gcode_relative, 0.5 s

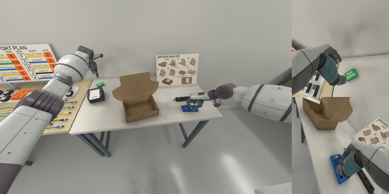R 604 -417 897, 0 0 -100, 77 64 0, 6, tips 21 40 153, 24 77 155, 9 56 78. L 1023 356 997, 0 -1 -100, -88 -48 0, 61, tips 21 -17 153, 30 -99 154, 6 -99 154. Base. Head -7 45. Camera 176 -10 1483, 70 -9 -71, -12 -99 0

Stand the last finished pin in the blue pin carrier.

T1 G91 G1 X17.7 Y7.2 Z26.9 A0.0 B0.0 C0.0 S11.6
T1 M100 (thumb) 0.1 -3.9 0.0
T1 M100 (index) -0.4 2.6 0.0
T1 M100 (middle) 0.0 -1.1 9.9
T2 G91 G1 X0.0 Y0.0 Z0.0 A0.0 B0.0 C0.0 S60.8
